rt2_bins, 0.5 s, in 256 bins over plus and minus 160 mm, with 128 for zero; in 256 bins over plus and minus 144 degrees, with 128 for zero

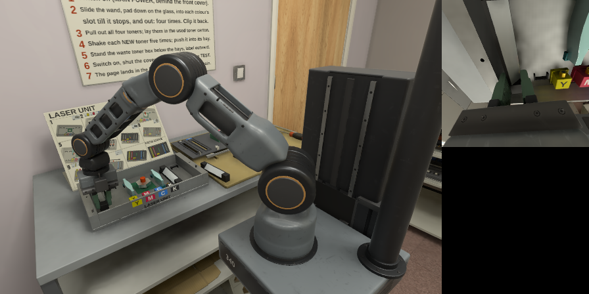R 391 -414 54, 6 0 -100, -100 -4 -6, 21. Base. Camera 428 312 495, -50 -77 -40, -83 55 -4

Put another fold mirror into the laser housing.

0 128 128 116 128 128 128 170 128 128 128
